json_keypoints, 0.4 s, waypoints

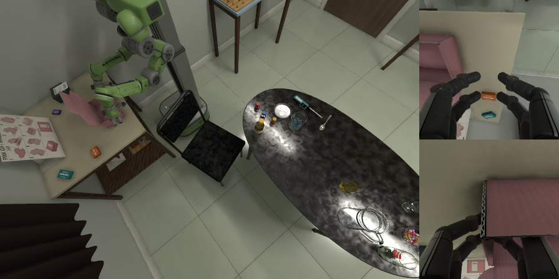R 511 -115 39, 50 1 -86, -1 100 0, 4, tips 18 -10 144, 18 10 143, -18 10 144, -18 -10 144. L 473 257 171, 35 -13 -93, 0 99 -14, 26, tips 18 21 146, 18 -21 147, -18 -21 147, -18 21 146. Base. Camera 203 1086 1092, -12 -34 -93, -79 60 -13
{"right": {"points": [450.5, -115.5, 142.4, 511.1, -126.4, 38.7, 510.8, -102.8, 38.8], "thumb": [18.4, -10.1, 143.6], "index": [18.4, 9.5, 143.1], "middle": [-18.4, 9.7, 143.8], "ring": [-18.4, -9.7, 143.7]}, "left": {"points": [431.3, 272.8, 282.9, 472.9, 280.0, 168.3, 472.8, 234.1, 174.7], "thumb": [18.4, 20.9, 146.5], "index": [18.4, -21.4, 146.5], "middle": [-18.4, -21.2, 146.7], "ring": [-18.4, 20.8, 146.4]}, "base": [0.0, 0.0, 0.000]}

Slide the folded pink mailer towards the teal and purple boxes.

{"right": {"points": [453.7, -116.4, 140.7, 514.1, -125.5, 36.9, 513.9, -105.5, 36.9], "thumb": [18.4, 10.9, 131.6], "index": [18.4, -19.4, 125.1], "middle": [-18.4, -24.4, 120.8], "ring": [-18.4, 24.3, 120.7]}, "left": {"points": [434.8, 271.9, 281.0, 476.2, 278.9, 166.2, 476.2, 233.4, 172.6], "thumb": [18.4, 20.7, 146.9], "index": [18.4, -21.3, 147.1], "middle": [-18.4, -21.7, 147.1], "ring": [-18.4, 21.2, 147.1]}, "base": [70.9, -11.8, 0.003]}
